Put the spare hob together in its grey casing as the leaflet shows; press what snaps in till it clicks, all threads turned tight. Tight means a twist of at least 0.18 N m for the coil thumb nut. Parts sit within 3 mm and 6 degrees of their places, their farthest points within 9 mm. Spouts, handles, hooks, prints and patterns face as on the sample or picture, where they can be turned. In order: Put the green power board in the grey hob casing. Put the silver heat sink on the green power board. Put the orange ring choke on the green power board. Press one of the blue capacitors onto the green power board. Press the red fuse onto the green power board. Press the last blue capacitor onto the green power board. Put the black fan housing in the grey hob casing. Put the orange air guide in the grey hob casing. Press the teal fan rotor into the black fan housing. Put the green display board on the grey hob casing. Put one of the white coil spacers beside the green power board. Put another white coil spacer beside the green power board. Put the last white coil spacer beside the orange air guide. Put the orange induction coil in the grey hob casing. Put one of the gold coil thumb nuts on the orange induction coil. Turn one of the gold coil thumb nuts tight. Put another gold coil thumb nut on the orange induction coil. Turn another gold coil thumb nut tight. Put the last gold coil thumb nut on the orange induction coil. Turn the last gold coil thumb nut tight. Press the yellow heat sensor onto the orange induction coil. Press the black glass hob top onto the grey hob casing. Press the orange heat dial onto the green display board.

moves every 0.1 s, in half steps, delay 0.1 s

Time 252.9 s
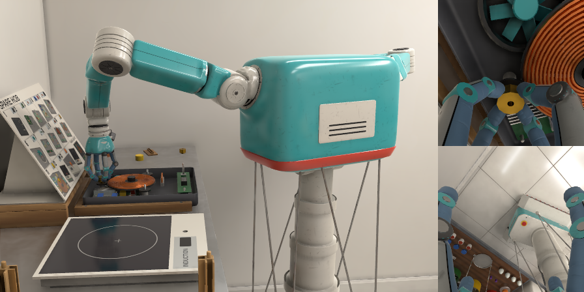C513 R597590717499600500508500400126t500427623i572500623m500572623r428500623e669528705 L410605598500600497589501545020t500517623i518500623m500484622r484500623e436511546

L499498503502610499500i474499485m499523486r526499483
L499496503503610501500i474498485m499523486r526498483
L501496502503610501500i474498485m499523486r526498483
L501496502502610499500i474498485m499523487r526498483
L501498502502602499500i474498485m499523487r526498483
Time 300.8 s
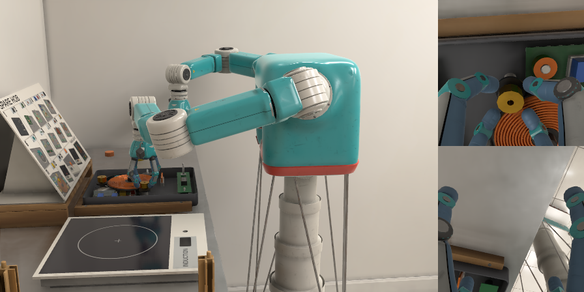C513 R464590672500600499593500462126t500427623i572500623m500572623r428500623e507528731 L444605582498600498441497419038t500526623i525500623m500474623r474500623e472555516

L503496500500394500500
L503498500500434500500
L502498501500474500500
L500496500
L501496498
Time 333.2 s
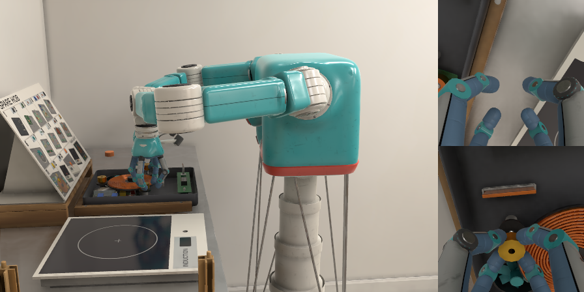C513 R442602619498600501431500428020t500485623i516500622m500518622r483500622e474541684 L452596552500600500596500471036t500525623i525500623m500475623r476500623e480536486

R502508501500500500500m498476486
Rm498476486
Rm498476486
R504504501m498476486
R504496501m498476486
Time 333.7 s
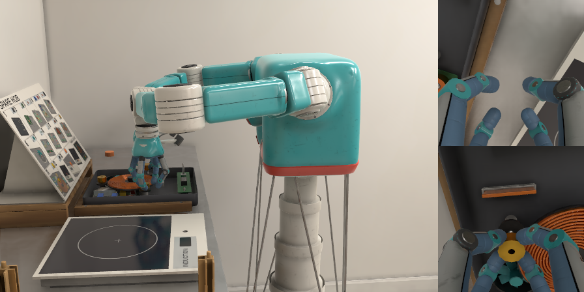C513 R442602619498600501431499428020t500485623i516500622m500518622r483500622e474541684 L452596552500600500596500471036t500525623i525500623m500475623r476500623e480536486

R502486501m498476486
R502484500m498476486
Rm498476486
Rm498476486
Rm498476486
Rm498476486
R502500500498492500500m498476486
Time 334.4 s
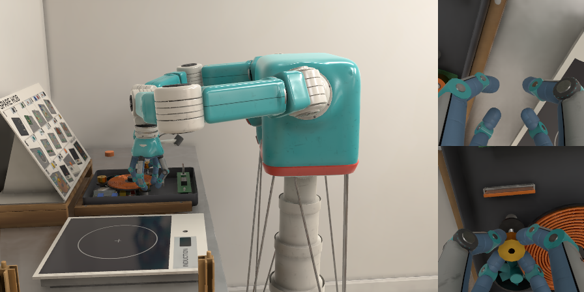C513 R442601619498600501431500428020t500484623i516500622m500518622r483500622e474540684 L452596552500600500596500471036t500525623i525500623m500475623r476500623e480536486

R500506502498484500500m498476486
R499506502m498476486
R498504500500496500500m498476486
R501502498m498476486
Rm498476486
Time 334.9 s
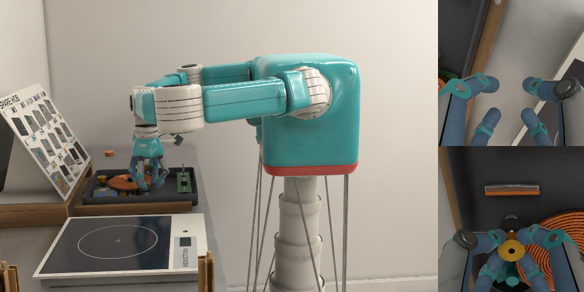C513 R441602620498600500436499423020t500485623i516500622m500518622r483500622e474541685 L452596552500600500596500471036t500525623i525500623m500475623r476500623e480536486

R504500499m498476486
R506500499m498476486
R506502501m498476486
Rm498476486
R505502503m498476486
R503502503m498476486
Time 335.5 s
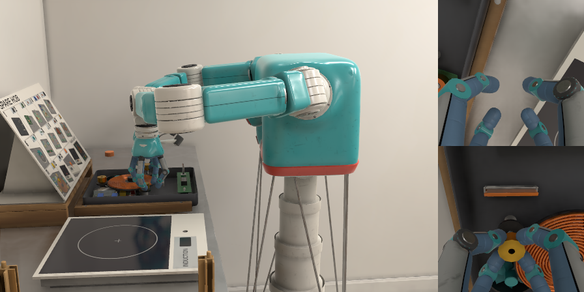C513 R442602619498600500436499423020t500485623i516500622m500518622r483500622e474541685 L452596552500600500596500471036t500525623i525500623m500475623r476500623e480536486

R501502504m498476486
Rm498476486
R500502502m498476486
Rm498476486
R500504500m498476486
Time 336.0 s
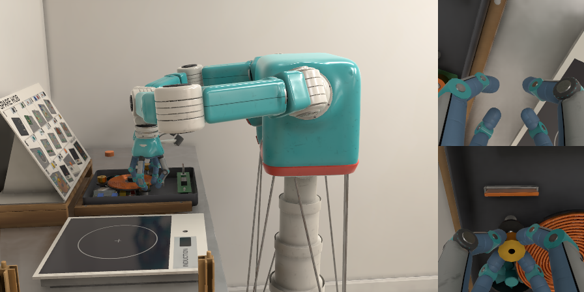C513 R442602619498600500436499423020t500485623i516500622m500518622r483500622e474541685 L452596552500600500596500471036t500525623i525500623m500475623r476500623e480536486

Rm498476486
R502504500m498476486
R502504501m498476486
Rm498476486
Rm497476486
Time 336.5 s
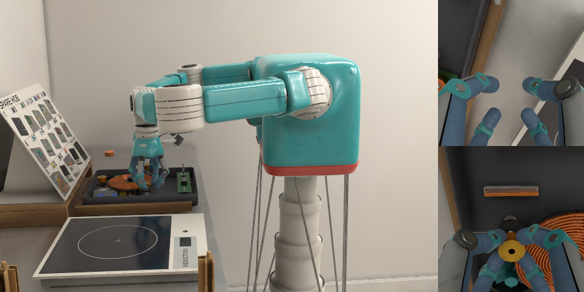C513 R442602619498600500436499423020t500485623i516500622m500518622r483500622e474541685 L452596552500600500596500471036t500525623i525500623m500475623r476500623e480536486

R502506501m497476486
R502508501m497476486
Ri477501486m497476486
Ri477501486m497476486r524501485
Ri477501486m497476486r524501485
Ri477501486m497476486r524501485
R502506501i477501486m497476486r524501485
R502496501i477501486m497476486r524501485
R502486501i477501486m497476486r524501485
R502486501t499517491i477501486m497476486r524501485
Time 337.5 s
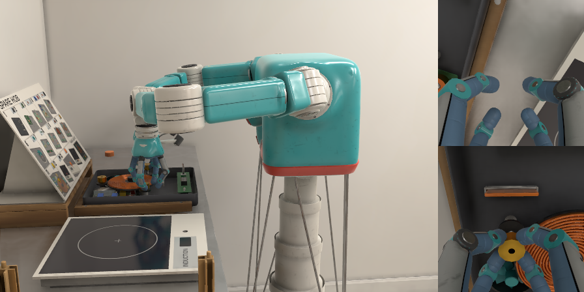C513 R442602620499600500436499423020t500485623i516500622m500518622r483500622e474541685 L452596552500600500596500471036t500525623i525500623m500475623r476500623e480536486

Rt499517491i477501486m497476486r524501485
Rt499517491i477501486m497476486r524501485
Rt499517491i477501486m497476486r524501485
Rt499517491i477501486m497476486r524501485
R500500500t499517491i477501486m497476486r524501485
R500504500500500498500t499517491i477501486m497476486r524501485
R500506500t499517491i477501486m497476486r524501485
R500504498t499517491i477501486m497476486r524501485
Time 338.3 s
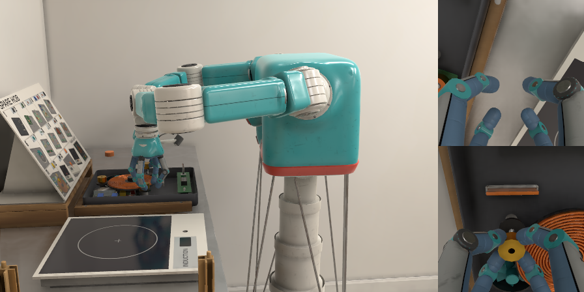C513 R442602620499600500436499423020t500484623i516500622m500518622r483500622e474541685 L452596552500600500596500471036t500525623i525500623m500475623r476500623e480536486

R500502498t499517491i477501486m497476486r524501485
R501500498i477501486m497476486r524501485
R504500499i477501486m497476486r524501485
R506500499i477501486m497476486r524501485
R506500501i477501486m497476486r524501485
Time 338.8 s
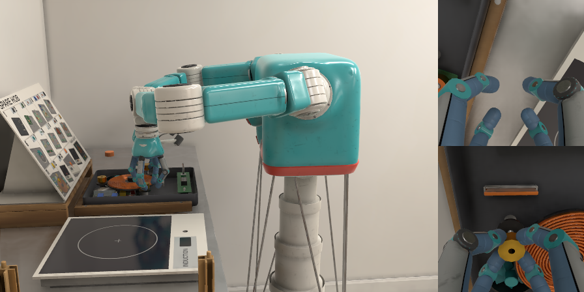C513 R442602619499600500436500423020t500484623i516500622m500518622r483500622e474541684 L452596552500600500596500471036t500525623i525500623m500475623r476500623e480536486

Ri477501486m497476486r524501485
R503502503i477501486m497476486r524501485
R501502506i477501486m497476486r524501485
Ri477501486m497476486r524501485
R499502504i477501486m497476486r524501485
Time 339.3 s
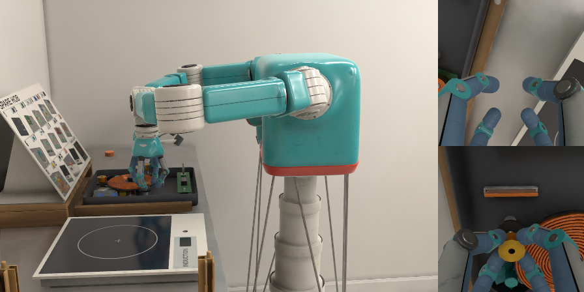C513 R442602619499600500436499423020t500485623i516500622m500518622r483500622e474541685 L452596552500600500596500471036t500525623i525500623m500475623r476500623e480536486

R498500499t499517490i477501486m497476486r524501485
Rt499517490i477501486m497476486r524501485
R500496498i477501486m497476486r524501485
R499496496t499517491i477501486m497476487
R501498498t499517491i477501486m497476487
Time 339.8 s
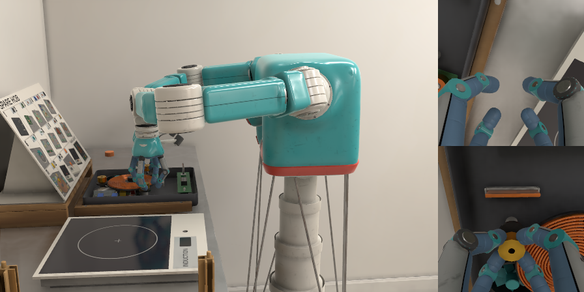C513 R442603620500600500436500423020t500484623i517500622m500518622r483500622e474542684 L452596552500600500596500471036t500525623i525500623m500475623r476500623e480536486

Rt499517491i477501486m497476487
Rt499517490i477501486m497476486r524501485
Rt499517491i477501486m497476486
R502498500t499517491i477501486m497476486
R502500500t499517491i477501486m497476486
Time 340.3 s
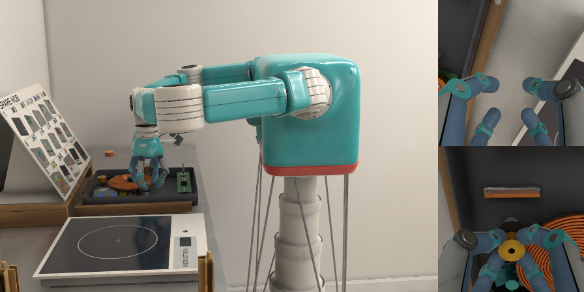C513 R442603620500600500436500423020t500484623i516500622m500518622r483500622e474542684 L452596552500600500596500471036t500525623i525500623m500475623r476500623e480536486

Ri477501486m497476486
Ri477501486m497476486
R500498500i477501486m497476486
Ri477501486m497476486
Rt499517490i477501486m497476486
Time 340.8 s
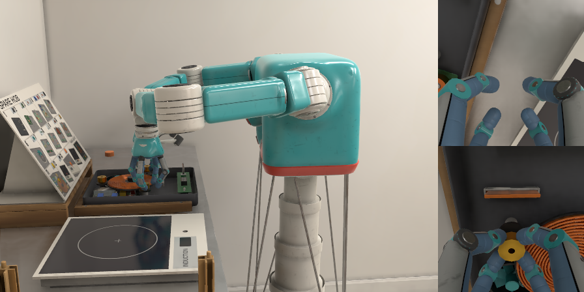C513 R442604620499600500436500423020t500484623i516500622m500518622r483500622e474542684 L452596552500600500596500471036t500525623i525500623m500475623r476500623e480536486

R502502500t499517490i477501486m497476486
R502504500t499517491i477501486m497476486
R500504500t499517491i477501486m497476486
R500502498500504502500t499517491i477501486m497476486
R500502498500524502500t499517490i477501486m497476486
R500502498500548500500t499517490i477501486m497476486
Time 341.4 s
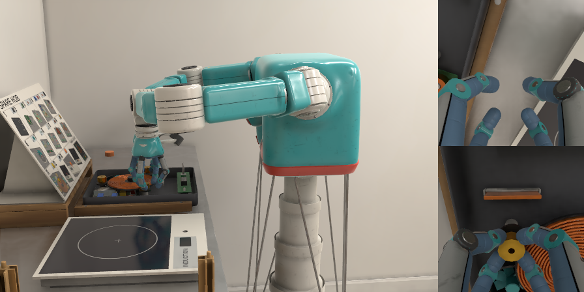C513 R442605620499600500435500424020t500484623i516500622m500518622r483500622e475543684 L452596552500600500596500471036t500525623i525500623m500475623r476500623e480536486

R500502498500574500500t499517490m497476486
R500500498500594500500t499517490m497476486
R500500498502604500500t499517490m497477486
R500502498502606500500t499517490m497476486
R500500498500606502500m497477486
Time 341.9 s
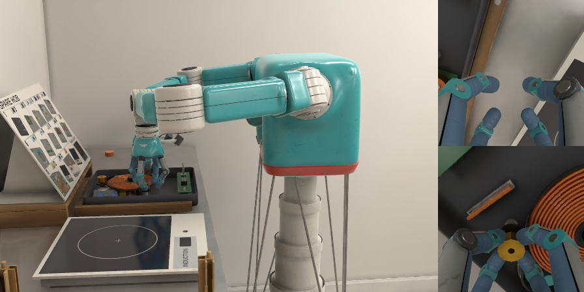C513 R442605619500600501401500483020t500484623i516500622m500518622r483500622e475544684 L452596552500600500596500471036t500525623i525500623m500475623r476500623e480536486

R500500498500606502500t499517491m497477487
R500500498500608500500t499517491m496477487
R500500498502608500500t499517491m496477487
R500500498502608500500t499517490m496476486
R498500499500608500500t499517490m496476486
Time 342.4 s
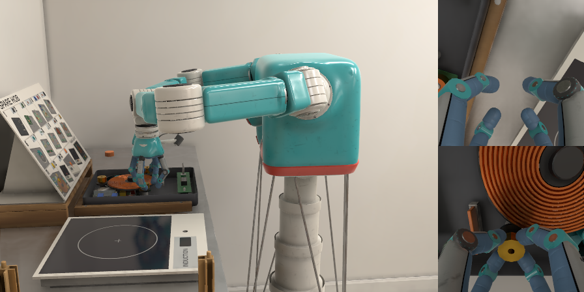C513 R442605619500600501430500571020t500484623i516500622m500518622r483500622e475545683 L452596552500600500596500471036t500525623i525500623m500475623r476500623e480536486

R498500499500606500500t499517491m496476487
R500500498502606500500t499517491m496476487
R500500498502608501500t499517491m496476487
R498500500502608501500t499517491m496476486
R498500500500606500500t499516491m496476486
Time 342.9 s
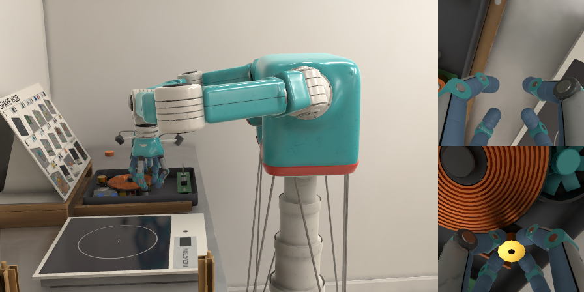C513 R441605619501600501520499598020t500485623i516500622m500518623r483500622e475547683 L452596552500600500596500471036t500525623i525500623m500475623r476500623e480536486

R500500500500606500500t499517491m496475486
R500500500502608500500t499516491m496475486
R500500500502608500500t499517491m496475486e504520499
R500500500502606501500t499516491m496475486
R500500500500606502500t499516491m496475485
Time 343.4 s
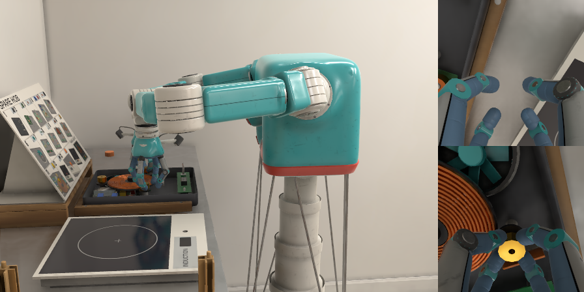C513 R441605619501600500592499539020t500485623i516500622m500518623r483500622e476550684 L452596552500600500596500471036t500525623i525500623m500475623r476500623e480536486

R500500500500606500500t499516491m496475486
R500500500500608500500t499516491m496475486
R502500500502606500500t499516491m496475485
R502500500502608500500t499516491i478501487m496475485
R502500500502606500500t499517491m496475485
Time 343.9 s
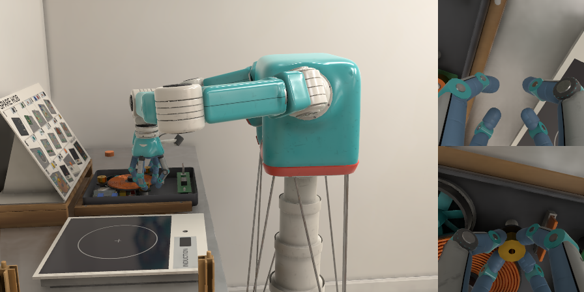C513 R441605620500600499584499446020t500485623i516500622m500518623r483500622e477554684 L452596552500600500596500471036t500525623i525500623m500475623r476500623e480536486

R502500500502608500500t499517491m496475485
R502500500502606500500t499517491m496475485
R502500500502600501500t499517491m496476486
R502500500500562502500t499517491m496476486
R502500500500524500500t499517491m496476486
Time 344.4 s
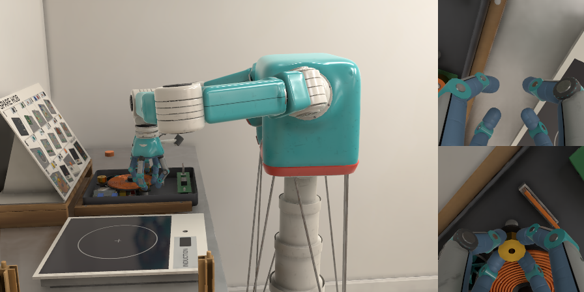C513 R442605620499600500505500400020t500484623i517500622m500518622r483500622e478557683 L452596552500600500596500471036t500525623i525500623m500475623r476500623e480536486

Rt499517491m496476486
Rt499517491m496476486
Rt499513493i483500491m498481490r519500490
R500500500500498500500t500505498i494500497m499493497r507500497
R500500500500496500500t500499500i501500500m500501500r499500500
R502500500500492500500t500498500i502500500m500502500r498500500
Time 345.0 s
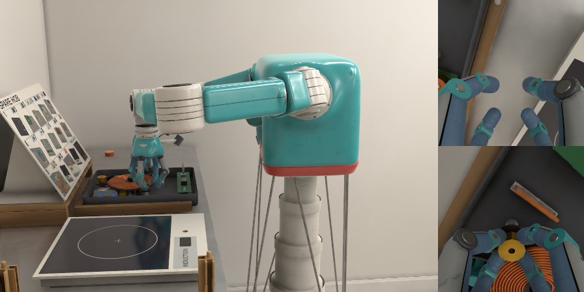C513 R442605620499600500495500400021t500484623i517500622m500518622r483500622e478558683 L452596552500600500596500471036t500525623i525500623m500475623r476500623e480536486

R502500500500486500500t500497500i502500500m500503500r497500500
R502500500500468500500t500496500i503500500m500504500r496500500
R502498500498448500500t500492499i507500500m500506500r493500500
R502496500498422500500t500494500i505500501m500504501r495500501
R502496500498402500500
